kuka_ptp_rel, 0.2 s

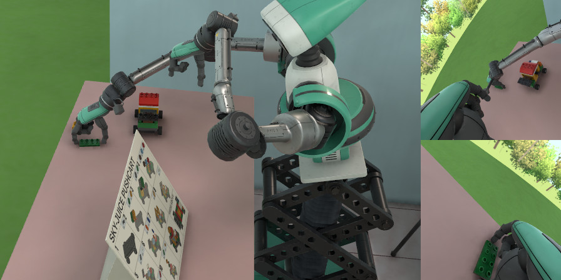R joints 101 14 -101 57 68 -47 43, 727 -27 13, 0 0 -100, 98 21 0, 47, tips 15 4 123, 15 89 124, 6 43 74, -10 40 66, -22 39 60. L joints 121 46 -65 122 89 -92 52, 435 61 325, -1 0 -100, -90 43 1, 53, tips 15 0 125, 15 -93 126, 6 -44 74, -10 -40 66, -22 -39 59. Torso joints 143. Base. Camera 349 1708 1251, 0 -82 -57, -100 -6 8

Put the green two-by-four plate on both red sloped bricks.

R: PTP_REL {A1 -0.35, A2 -0.11, A3 0.03, A4 -0.41, A5 -0.03, A6 0.25, A7 -0.23}
R: GRIP(46.5)
R: SET_thumb({thumb_x -2.2, thumb_y 0.7, thumb_z 0.0})
L: PTP_REL {A1 -0.07, A2 -0.07, A3 -0.08, A4 -0.22, A5 -0.08, A6 0.05, A7 -0.15}
L: GRIP(53.6)
